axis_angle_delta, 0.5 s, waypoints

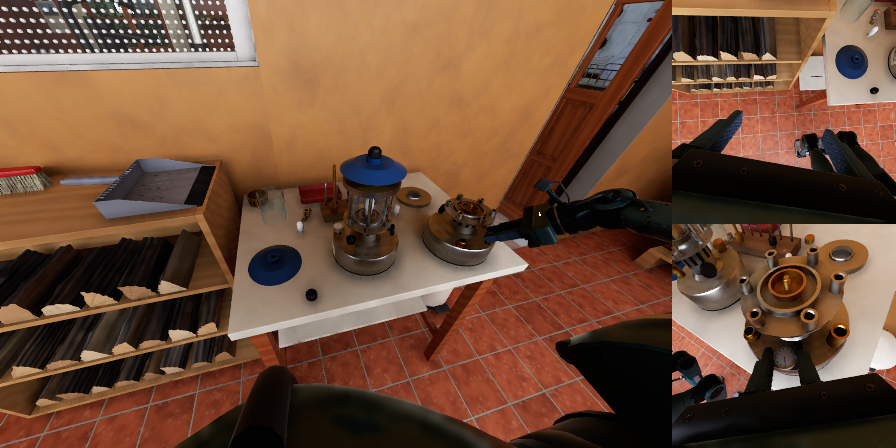R 437 -517 93, 54 47 -70, 65 -76 0, 28. L 319 380 292, 41 -11 -91, -26 -97 0, 110. Base. Camera 111 -19 490, 75 -18 -64, -23 -97 0

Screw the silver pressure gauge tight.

right position: 0.1 -0.1 0.1; rotation: 0.00 0.00 -1.00 26.3; gripper: 1.8
left position: 0.1 0.0 0.0
base: 0.0 0.0 0.0
